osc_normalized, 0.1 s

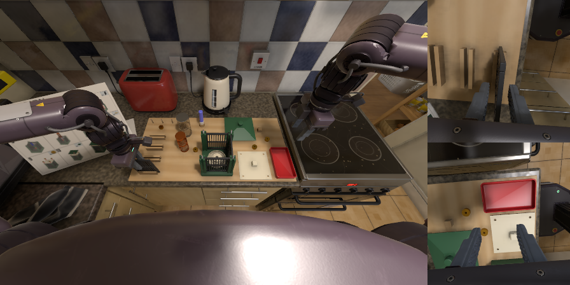R 434 -300 223, -1 0 -100, -100 -1 1, 48. L 358 292 112, 0 0 -100, -100 0 0, 26. Base. Head 0 57. Camera 125 0 629, 54 0 -84, 0 -100 0

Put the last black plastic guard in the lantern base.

[0.000, 0.000, 0.000, 0.000, 0.000, 0.000, 0.12, 0.000, 0.000, 0.000, 0.000, 0.000, 0.000, 1.00, 0.000, 0.000, 0.000, 0.000, 0.000]
